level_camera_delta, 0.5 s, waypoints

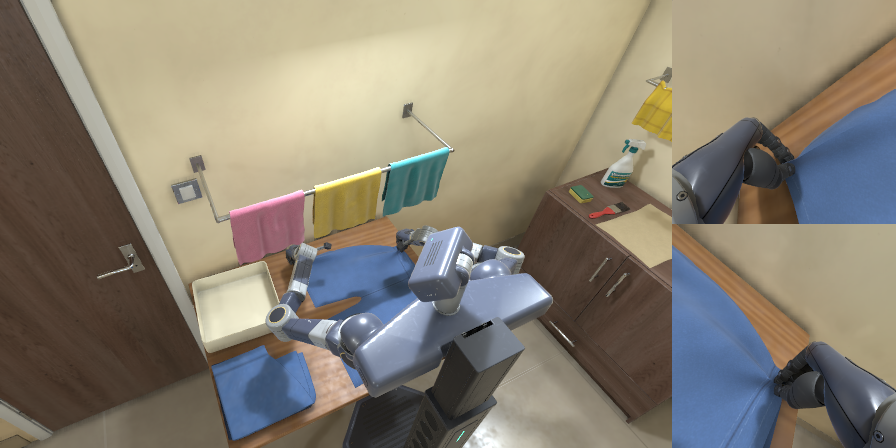R 288 1346 1149, -2 100 6, -43 -6 90, 0, tips 15 41 125, 22 53 127, 3 49 125, -13 47 121, -28 49 110. L -150 1343 1073, -3 100 6, 42 6 -91, 0, tips 16 -36 125, 21 -51 126, 9 -51 126, -12 -47 122, -28 -49 109. Base. Camera 2159, 0 72 70, 100 0 0

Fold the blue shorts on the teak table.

R503472493511500506500t505538479i497475488m502491495r500500500l500501500 L506465487511500505500t505460479i498524488m496513493r500500500l500500500 B500500500
